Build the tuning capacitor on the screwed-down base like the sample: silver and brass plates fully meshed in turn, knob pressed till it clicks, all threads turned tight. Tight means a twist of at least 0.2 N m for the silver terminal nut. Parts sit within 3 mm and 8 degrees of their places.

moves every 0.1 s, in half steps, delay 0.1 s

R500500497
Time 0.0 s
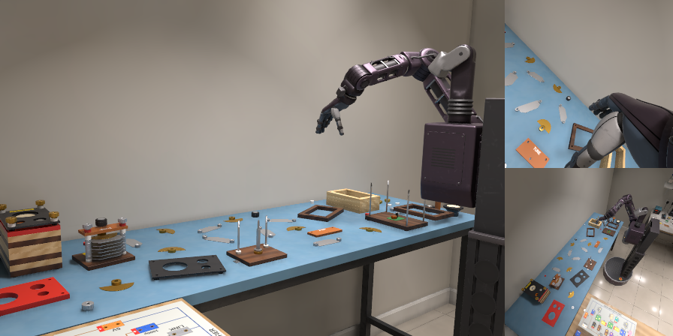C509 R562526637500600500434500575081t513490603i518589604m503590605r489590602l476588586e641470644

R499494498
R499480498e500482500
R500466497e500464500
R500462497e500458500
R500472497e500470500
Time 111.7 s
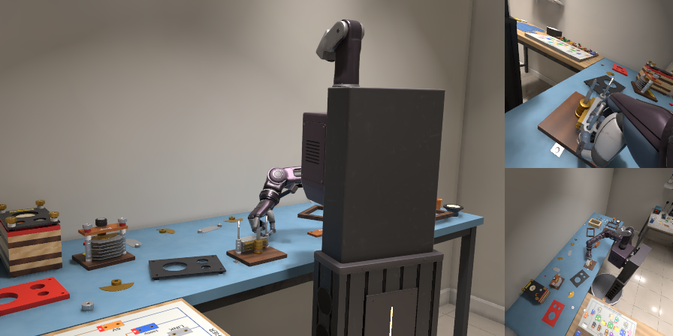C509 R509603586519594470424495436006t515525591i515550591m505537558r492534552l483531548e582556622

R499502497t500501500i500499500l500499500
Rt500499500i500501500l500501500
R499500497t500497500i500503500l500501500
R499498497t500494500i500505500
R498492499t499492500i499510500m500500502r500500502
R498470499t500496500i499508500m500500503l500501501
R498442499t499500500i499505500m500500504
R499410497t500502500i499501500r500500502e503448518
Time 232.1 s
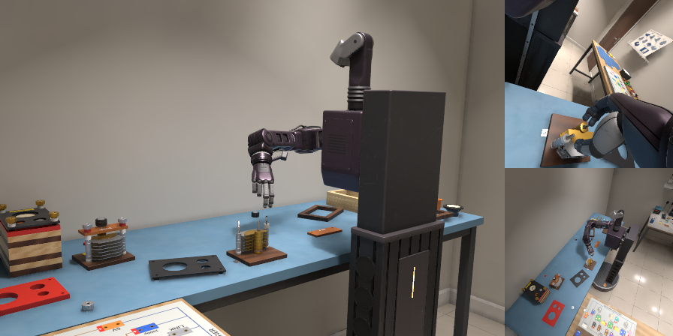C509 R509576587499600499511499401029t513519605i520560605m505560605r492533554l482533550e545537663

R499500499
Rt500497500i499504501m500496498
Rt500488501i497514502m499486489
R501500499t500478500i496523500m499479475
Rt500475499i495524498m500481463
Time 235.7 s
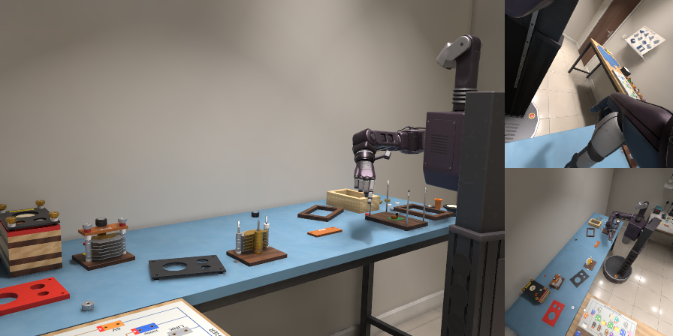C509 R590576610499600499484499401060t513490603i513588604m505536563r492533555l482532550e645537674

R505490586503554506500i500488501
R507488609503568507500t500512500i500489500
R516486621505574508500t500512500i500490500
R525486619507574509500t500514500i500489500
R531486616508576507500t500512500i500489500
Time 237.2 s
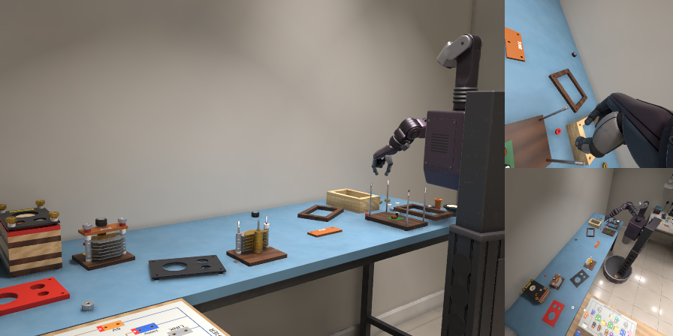C509 R626569693512597521414499551015t513520605i513558605m505537563r492533555l483532550e709519684

R577520555507558492500e519450488
R554546534504540493500e500472496
R533574519502524497500e491506504
R512602507501510498500e479546511
R503616502e478564513
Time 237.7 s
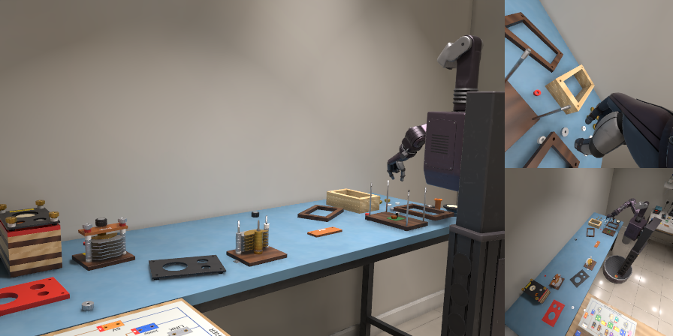C509 R642581703523596518440499580016t513519605i513559605m505537563r492534556l483532550e709517684

R499602497
R499572497
R498540496
hold
hold
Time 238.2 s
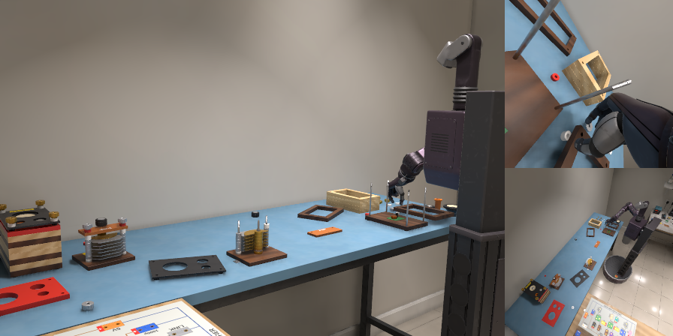C509 R642600703523596517441500580016t513519605i513559605m505536563r492534556l483532550e706527685

hold
hold
hold
R499496497
hold
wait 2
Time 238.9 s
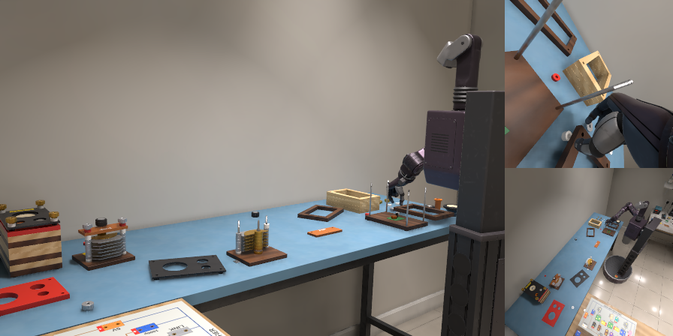C509 R642600703523596517441500580016t513519605i513559605m505536563r492534556l483532550e706527685

R496516495
R495530492
R497536494
R500534496
R501532498
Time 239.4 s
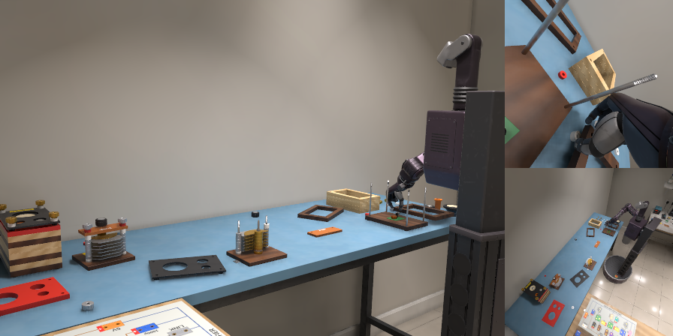C509 R642607703523596517441500580016t513519605i513559605m505536563r492534556l483532550e705532685

R501528498
R503518502
R507508504e500500500
hold
hold
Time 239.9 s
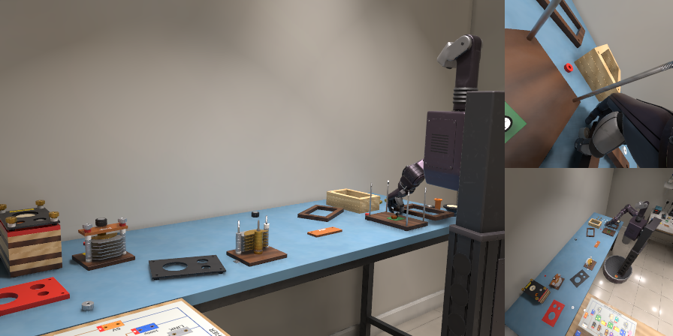C509 R643611703523596518441500580015t513520605i513559605m505536563r492534556l483532550e704534685

hold
Rt500506500i500496500
R501500498
Rt500506500i500496500
Rt500506500i500496500
Rt500506499i500496500
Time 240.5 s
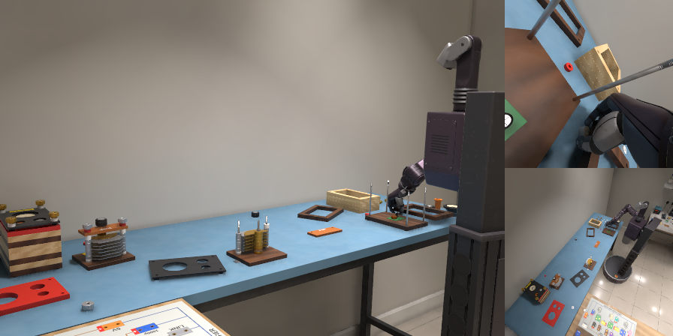C509 R643611703523596517441500580009t513524605i513555605m505536563r492534556l483532550e705533685

Rt500506499i500496500
Rt500506499i500495500
Rt500504499i500496499m500500499l500500499
Rt501506498i501494498m500500497r500500498l500500498
hold
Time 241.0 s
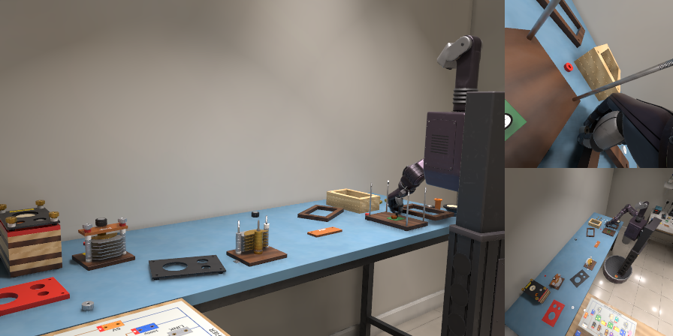C509 R643611703523596518441500580004t513528605i513552606m505536562r492534556l482532550e705533685

Rt500508498i501493498m500500497r500500497l500500498
Rm500500497l500500498
hold
Rt500507499i501494499m500500497r500500498l500501498
Rt500506499i501495499
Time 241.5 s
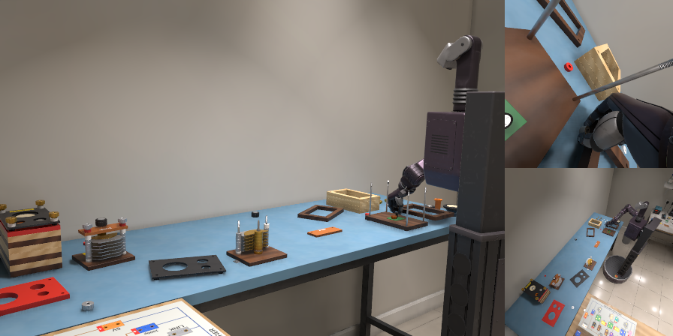C509 R643611703523596517441500580003t512528605i513552605m505537557r492534552l482533547e705534685

Rm500500499r500501499
R498502499
Rm500500501
hold
R500502500499500497500
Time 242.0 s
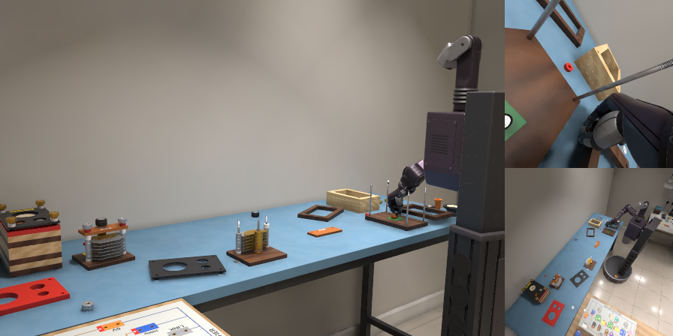C509 R643611703523596518441499580004t512528605i513552606m505537557r492535551l482533546e705534685

hold
Ri500496499
hold
hold
hold
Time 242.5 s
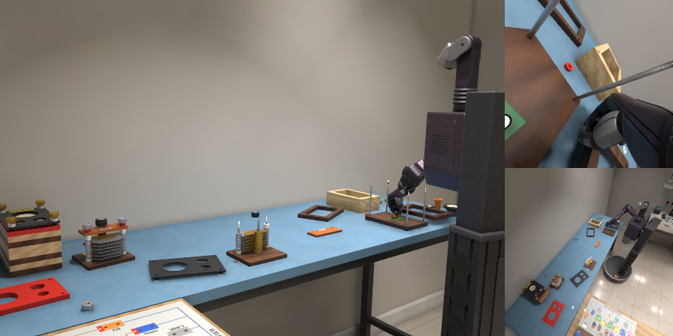C509 R643611703524596517441500580004t512528605i513552606m505537557r492535551l482533546e704533685

Rt501505499
hold
hold
hold
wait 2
R493502496497500505500
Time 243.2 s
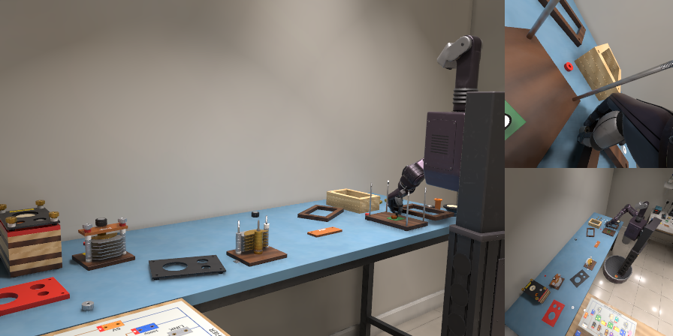C509 R643611703524596517441500580004t513528605i513552606m505537557r492535551l482533546e704533685

R489500496494500510500
R484500495490498513500
R484498500491496511500
R482500508492494509500
R480500514494492510500l500499501
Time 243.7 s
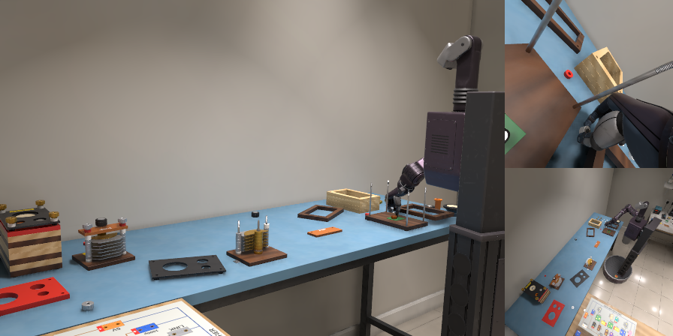C509 R639611704515598511439501579004t512528605i513552606m505537557r492535551l482533546e706533685

R481500517495490509500
R482500519494492506500
R482500519495492504500
R483500518497492505500
R489500510
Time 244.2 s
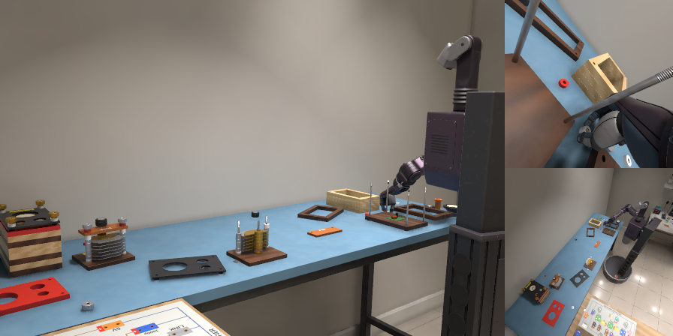C509 R634611708509599507433501574004t513528605i513552606m505537557r492535551l482532547e705533685

hold
hold
hold
Rt500503500i500498500
R498502499t500499500i500499500
Rt500498500i500502500
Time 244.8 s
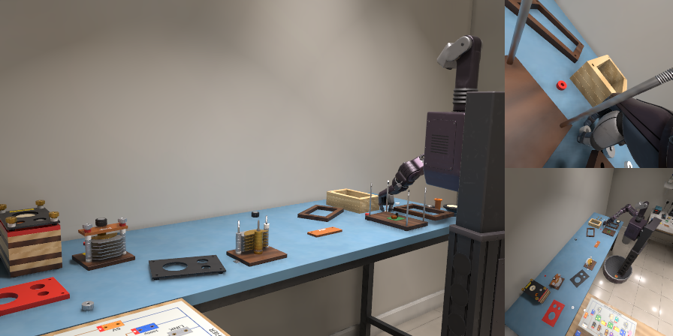C509 R634611709508599507432500574004t513528606i513553606m505537557r492535551l482532547e705533685

R499502497t500495500i500504500
Rt500488499i500510499m500500501r500500501l500500501
R499498497t501487499i500511499m500499503r500500502
R498484499i500510499r500499503l500500501e502484501
R498468499t500496499i500502500m500500504l500500501e502474501
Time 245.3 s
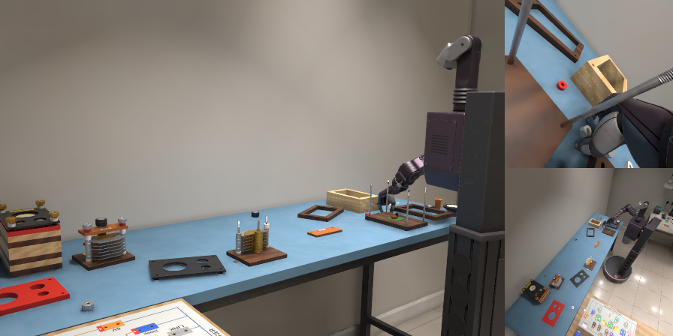C509 R634610709508599507432500574021t513516604i513564605m505536560r492534553l482532548e705532685

R499452497t500502500i500497500l501500501e504466500
R499440497r500500502l500500502
R498418499i500497500
R498394499l500500501
R499384497499502502500e519426488
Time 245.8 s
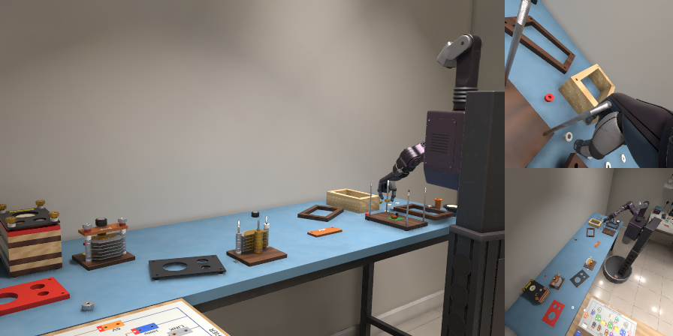C509 R634591709508599507432500574018t513518604i513561605m505536562r492534556l482532550e708520684

R499388497496506502500e514426485
R500410500496510502500e513448487
R500434500495514504500e511468490
R500466500
hold
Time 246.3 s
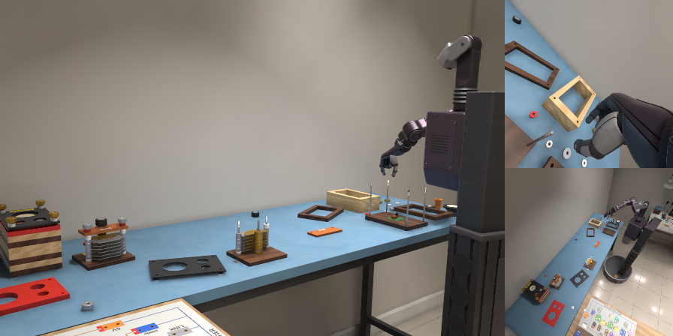C509 R634571709505600504439500579018t513518604i513561605m505536562r492534556l482532550e711508682

hold
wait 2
Rt499498501i500504501m500500504
Rt499489502i501513502m499502518
Rt499479501i503520501m498519536
Rt500476498i506523498m499544538
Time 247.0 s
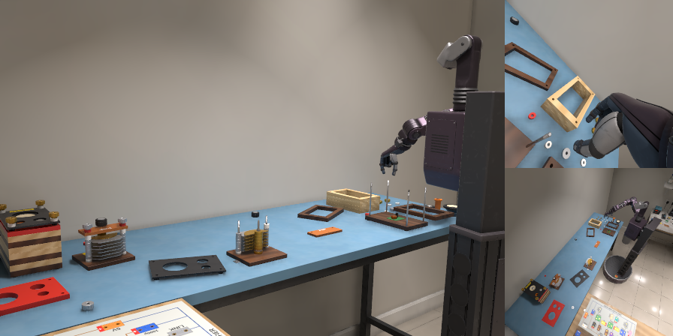C509 R634571709505600504438500579028t512512606i513569607m505536573r492534556l482532550e711508682

Rt501482497i506516497m501547525
Rm502537508
Rm501518500
hold
Rt500501500i500499500m500500499
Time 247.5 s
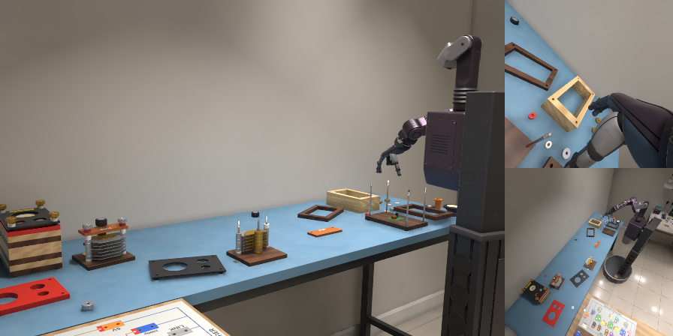C509 R634571709505600504438500579081t513490603i520589604m505588605r492534556l482532550e711508682

R501516498498510503500t500516501i500484501m500488500
R503546499495522509500
R502582501495522509500t500513500i500487500m500487500
R502614501497514505500t499511500i500488500m500488500e485568514
R500614500t499514500i500488500m500488500e484566511
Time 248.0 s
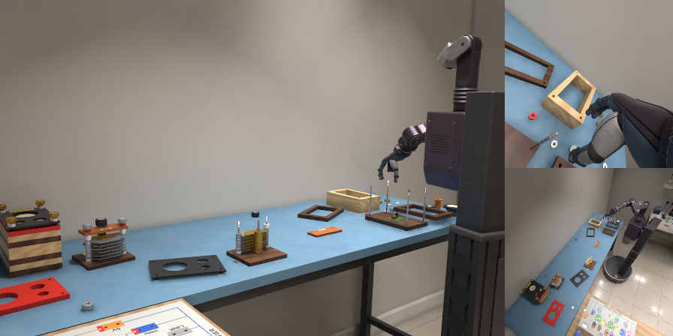C509 R634583709501600500449500586055t513506604i520573605m505575605r492534556l482532550e709518684

R499592497t500508500i500488500m500488500e486556508
R498556496t500505500i500495500m500490500e490534506
Rt500503500i500496500m500495500e496514502
R499502497t500503500m500497500
Rt500500499i500499500
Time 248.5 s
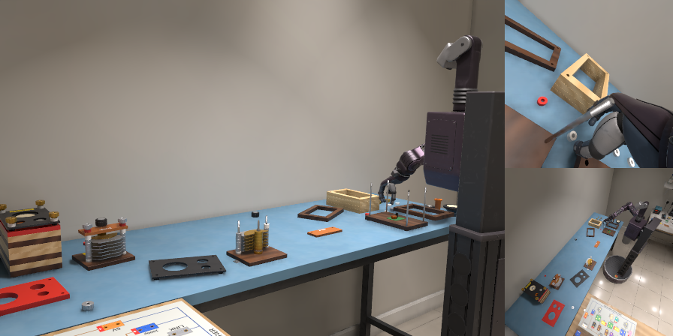C509 R634600709500600500450500586031t512517605i520560605m505561605r492534556l482532550e707526685

Rt501510498i500495499m500494498r500500499l500501499
Rt500502500i500499500m500499500r499500500l500501500
Rt501510499i500496499m500496499r500500499l500500499
R498498499t500497501i500503501m500502501r500500501l500500501
hold
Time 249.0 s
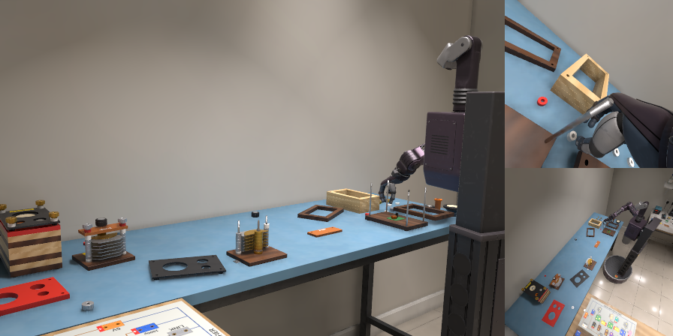C509 R634600709500600500450500586020t513524604i520556605m505557605r492534555l482533549e707526685

hold
R499500497i500501500
R498516499r500500499
R497532501
R497538501
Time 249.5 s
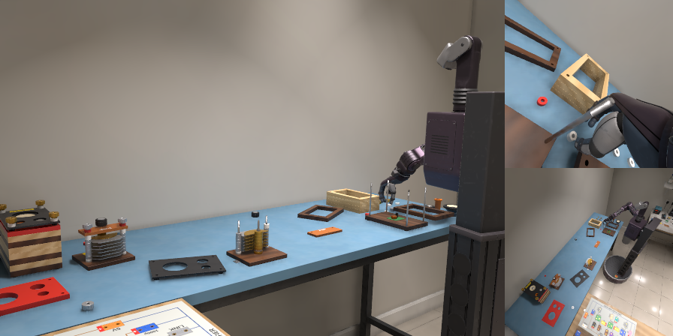C509 R634602710500600500450500586027t513520605i520559606m505559605r492534556l482533550e706528685

R499536502
R500530500
R499524497
R499512497
R499504497
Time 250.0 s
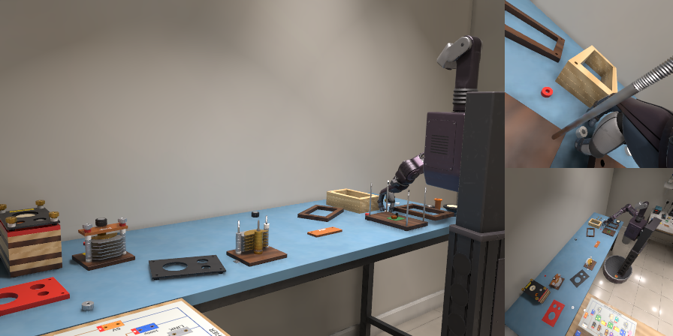C509 R634610710500600500450500586027t513520605i520559605m505559605r492534555l482533550e705533685

hold
hold
Rt500505500i500494500m500495500
hold
Rt500505500i500494500m500495500
Rt500504500i500494500m500495500
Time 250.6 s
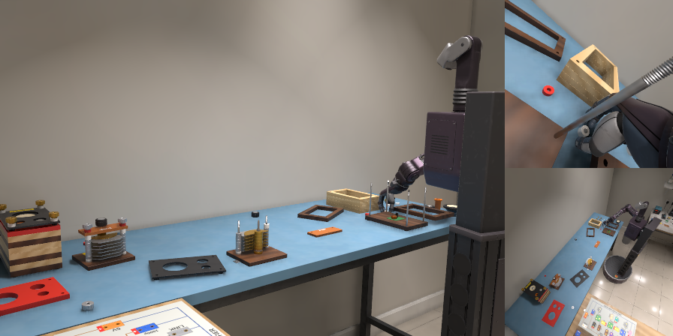C509 R634611710500600500450500586018t513524605i520554606m505555605r492534555l482533550e705533685

Rt500504500i500494500m500495500
Rt500504500i500494500m500495500
Rt500501500i500495500m500495500
Rt500503499i500497499m500499499
Rt500509497i499496498m500498498r500500499l501500499
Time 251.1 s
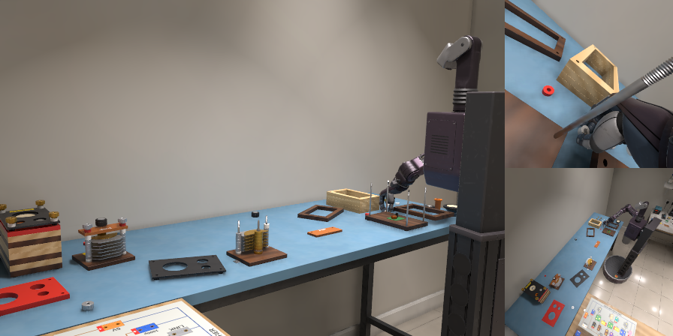C509 R634611710500600500450500586011t513525605i520548606m505549606r492534555l482533550e705533685

Rt501515495i499495497m500496497r500500497l501500498
Rt502515495i498494497m500494497
Ri498493498l500500498
Rr500500498l500500498
Rr500500498
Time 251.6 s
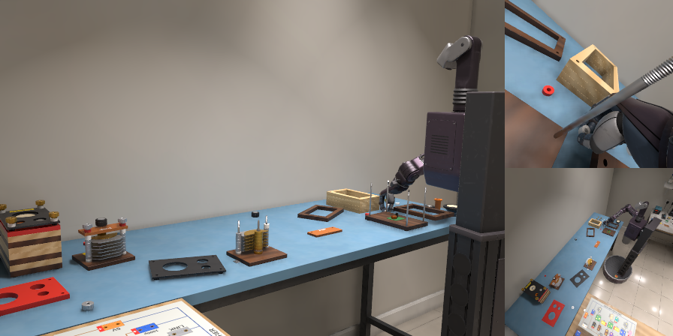C509 R634611710500600500450500586009t513528604i520549606m505550605r492534553l482533548e705533685

Ri499492497r500500498l500500498
Rr500500498l501499500
hold
hold
Rl501499501
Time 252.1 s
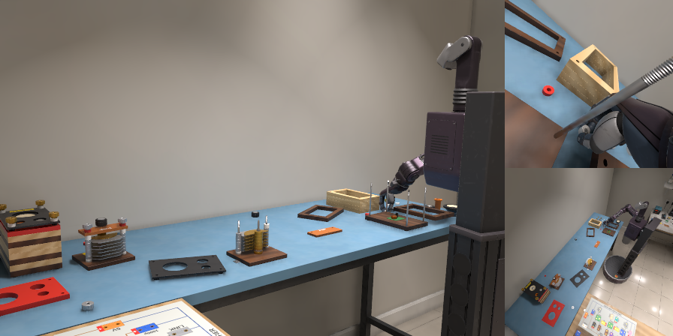C509 R634611710500600500450500586008t513528604i520548606m505550605r492533550l483532547e705533685

Ri498493497
hold
hold
hold
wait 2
R498486499
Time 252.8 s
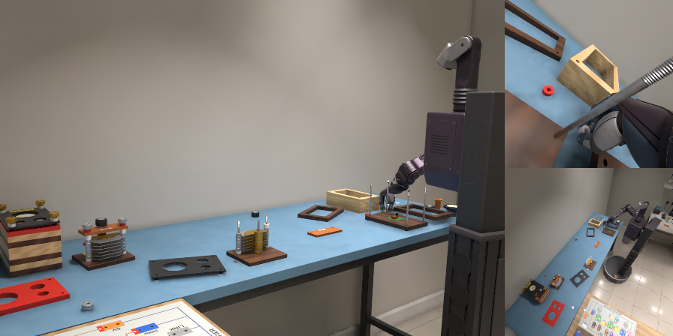C509 R634611710500600500450500586009t513528604i520548605m505550605r492533550l483532547e705533685

R498470499
R499448497e512460500
R499428497e514450499
R499402497
R497388498500498500500e521430492
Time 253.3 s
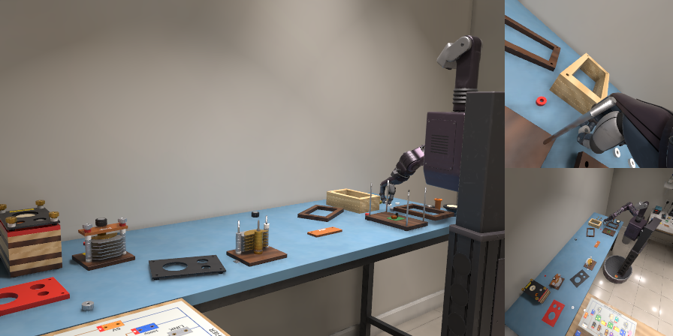C509 R634595710500600500450500586008t513528604i520548605m505550605r492533550l483532547e708523685

R488404500500490500500e507438492
R473428503500478500500
R456452504500460500500
R443466506500448500500
R446476505500452500500
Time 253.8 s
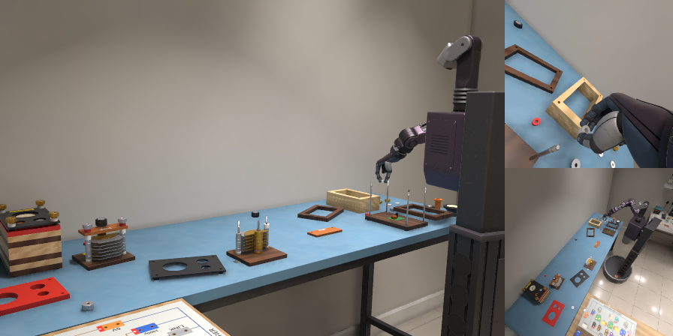C509 R626578711500600500429500570008t513528604i520548605m505550605r492533550l483532547e706512684

R457482502500462500500
R475490499500478500500
hold
hold
hold
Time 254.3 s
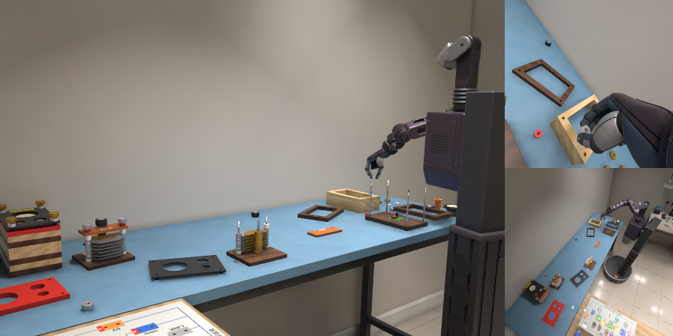C509 R620575712500600500418500557008t513528604i520548605m505550605r492533550l483532547e702510685

hold
hold
R499500497
hold
hold
R499500497
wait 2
B499504506
B497510516
B494518529
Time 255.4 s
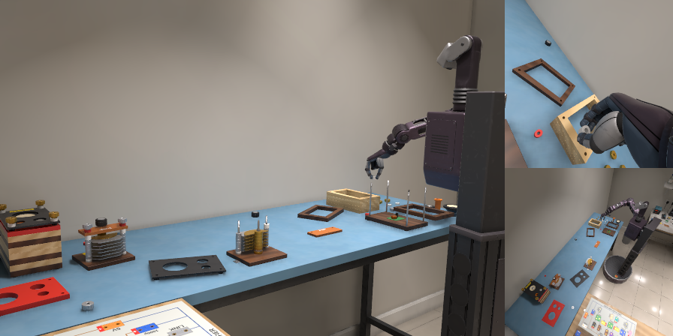C509 R619576711500600499417500556008t513528604i520548605m505550605r492533550l483532547e699511684

B491524540
B488531550
B486536559
B484540566
B483543572
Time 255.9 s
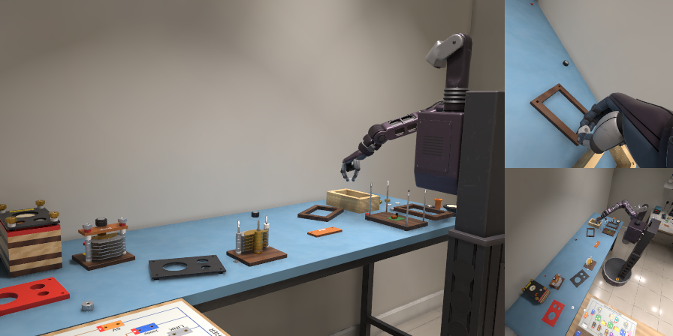C509 R584576690500600500408500540008t513528604i520548605m505550605r492533550l483532547e665510678

B482545576
B481547579
B480547580
B481546579
R503498498501500502500 B482545576
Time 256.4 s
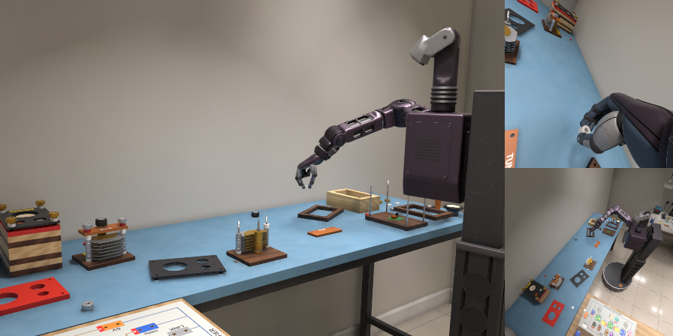C509 R538576646500600500401501513008t513528604i520548605m505550605r492533550l483532547e619510656

B483543571
B484539564
B487533556
B490528547
B492521536
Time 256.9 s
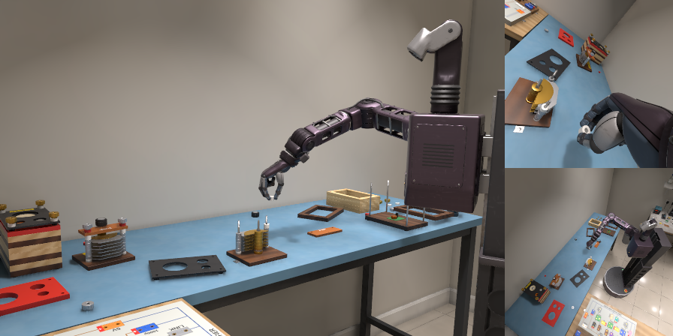C509 R510576599500600500401500489008t513528604i520548605m505550605r492533550l483532547e588511631

B495515524
B497508512
hold
hold
hold
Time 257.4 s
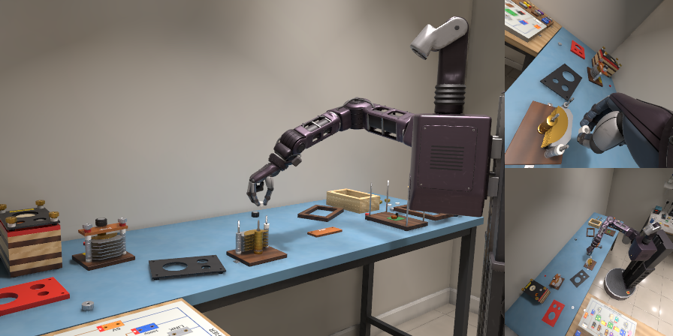C509 R505576586500600500402500483008t513528604i520548605m505550605r492533550l483532547e582511625

hold
hold
R487500481500484500500
R470500466500464500500
R451502447502444499500
